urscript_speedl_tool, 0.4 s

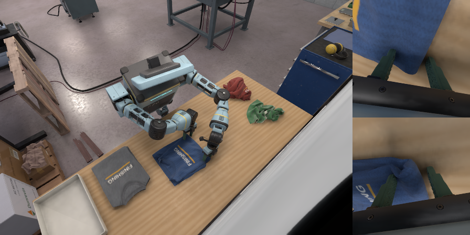R 51 1182 709, -12 96 -27, 77 26 58, 56. L 183 1185 539, -17 97 -20, 75 25 61, 56. Base. Camera 1207, -2 80 60, 100 3 0

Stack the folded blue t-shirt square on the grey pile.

speedl(in_tool([0.000, 0.000, 0.007, 0.00, 0.00, 0.00]), a=5) # right
rq_move(124) # right
speedl(in_tool([0.000, -0.001, 0.003, 0.00, 0.00, 0.00]), a=5) # left
rq_move(125) # left
set_base([0.000, 0.000, 0.000])
